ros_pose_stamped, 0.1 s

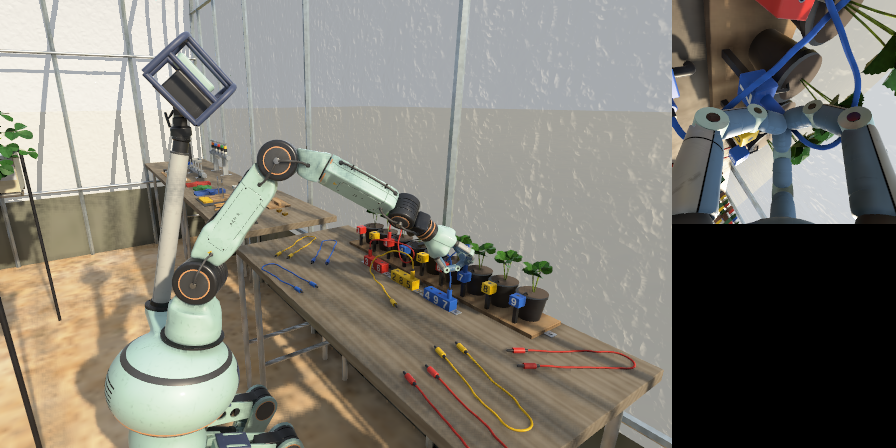R 632 -318 117, 72 -26 -64, 63 -15 76, 0, tips 0 -6 131, 8 3 134, -9 3 135. Base. Camera -228 -1028 561, 50 82 -30, 85 -52 -1
pose: {position: {x: 0.6322, y: -0.3180, z: 0.1169}, orientation: {x: 0.723, y: 0.547, z: 0.229, w: 0.355}}
gripper: {position: 0.0000}
thumb: {thumb_x: 0.0000, thumb_y: -0.0058, thumb_z: 0.1307}
index: {index_x: 0.0081, index_y: 0.0033, index_z: 0.1344}
middle: {middle_x: -0.0086, middle_y: 0.0026, middle_z: 0.1348}
base: {forward: 0.0000, left: 0.0000, turn_left: 0.000}

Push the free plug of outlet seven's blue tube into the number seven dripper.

pose: {position: {x: 0.6330, y: -0.3186, z: 0.1150}, orientation: {x: 0.722, y: 0.546, z: 0.230, w: 0.356}}
gripper: {position: 0.0168}
thumb: {thumb_x: 0.0000, thumb_y: 0.0082, thumb_z: 0.1187}
index: {index_x: -0.0169, index_y: -0.0097, index_z: 0.1084}
middle: {middle_x: 0.0164, middle_y: -0.0094, middle_z: 0.1079}
base: {forward: -0.0001, left: 0.0000, turn_left: 0.000}
